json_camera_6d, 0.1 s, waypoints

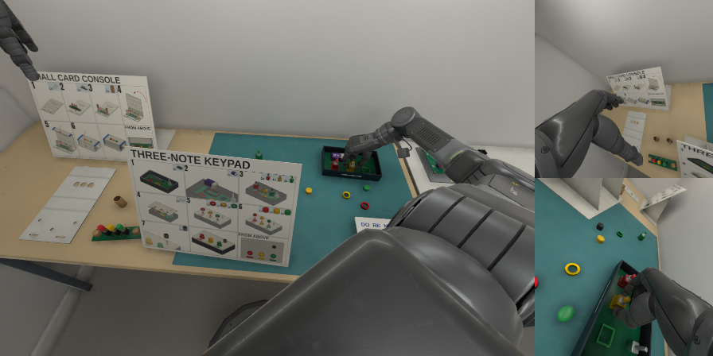R 300 -47 807, -1 60 80, -99 -14 9, 10, tips 17 28 124, 16 61 125, 6 45 63, -10 42 56, -22 41 51. L -400 -201 375, -1 61 80, 57 65 -49, 96, tips 15 12 123, 21 -106 124, 4 -106 125, -13 -107 122, -28 -104 102. Base. Head -35 52. Camera 644, 0 -61 -79
{"right": {"position": [0.300, -0.047, 0.807], "rotation": [-0.168, 0.789, -0.591, -0.986, -0.142, 0.090], "gripper": 0.010, "thumb": [0.017, 0.028, 0.124], "index": [0.016, 0.061, 0.125], "middle": [0.006, 0.045, 0.063], "ring": [-0.010, 0.042, 0.056], "little": [-0.022, 0.041, 0.051]}, "left": {"position": [-0.400, -0.201, 0.375], "rotation": [0.818, -0.454, 0.353, 0.575, 0.653, -0.493], "gripper": 0.096, "thumb": [0.015, 0.012, 0.123], "index": [0.021, -0.106, 0.124], "middle": [0.004, -0.106, 0.125], "ring": [-0.013, -0.107, 0.122], "little": [-0.028, -0.104, 0.102]}, "base": [0.000, 0.000, 0.000], "head": [-0.612, 0.912]}

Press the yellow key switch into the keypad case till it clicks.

{"right": {"position": [0.300, -0.061, 0.788], "rotation": [-0.167, 0.794, -0.585, -0.986, -0.140, 0.091], "gripper": 0.026, "thumb": [0.016, 0.017, 0.124], "index": [0.015, 0.076, 0.125], "middle": [0.006, 0.046, 0.067], "ring": [-0.010, 0.040, 0.059], "little": [-0.021, 0.039, 0.054]}, "left": {"position": [-0.400, -0.201, 0.374], "rotation": [0.818, -0.456, 0.351, 0.575, 0.650, -0.497], "gripper": 0.096, "thumb": [0.015, 0.012, 0.123], "index": [0.021, -0.106, 0.124], "middle": [0.004, -0.106, 0.125], "ring": [-0.013, -0.107, 0.122], "little": [-0.028, -0.104, 0.102]}, "base": [0.000, 0.000, 0.000], "head": [-0.609, 0.912]}
